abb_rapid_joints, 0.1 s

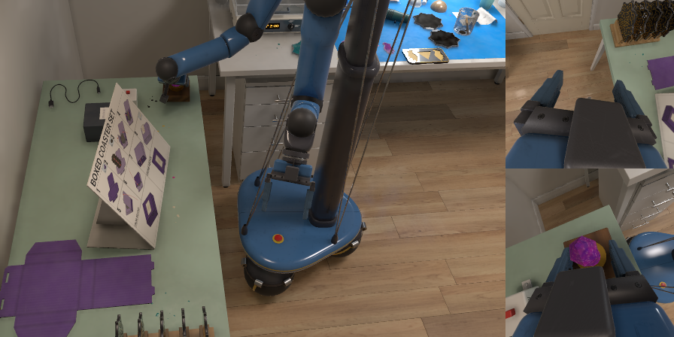R joints -27 23 60 -36 -107 121, 494 -148 54, -9 -68 -73, -99 13 0, 68. L joints 75 -7 133 0 -84 0, 188 623 241, 17 65 -74, 96 -26 0, 94. Torso joints 750. Base. Camera 391 1484 1288, -9 -69 -72, -100 6 6
T_ROB_R: MoveAbsJ [-26.8,22.9,59.9,-36.2,-106.7,121.3], vmax, fine, tool0;
T_ROB_R: g_MoveTo 68.1;
T_ROB_L: MoveAbsJ [75.3,-6.8,132.9,0.2,-84.1,-0.5], vmax, fine, tool0;
T_ROB_L: g_MoveTo 94.0;
Set_torso [749.7];
Set_base [0.0,0.0,0.0];

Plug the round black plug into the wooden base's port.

T_ROB_R: MoveAbsJ [-26.9,23.1,59.8,-36.1,-106.9,121.4], vmax, fine, tool0;
Set_base [-0.2,0.0,0.0];
